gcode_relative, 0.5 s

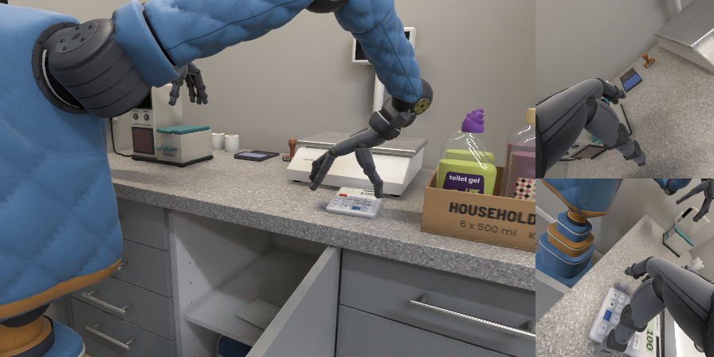R 438 -479 959, -5 2 -100, -4 100 3, 96, tips 17 -22 117, 30 111 121, 6 116 120, -19 115 116. L 511 -2 1125, 0 0 -100, -100 0 0, 96, tips 17 13 122, 29 -106 123, 6 -107 125, -18 -107 121. Camera -283 -700 1173, 84 47 -25, 49 -87 1

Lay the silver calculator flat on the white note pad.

T1 G91 G1 X28.2 Y-16.6 Z-4.5 A0.4 B0.4 C3.3 S96.0
T1 M100 (index) -0.9 -0.1 -0.4
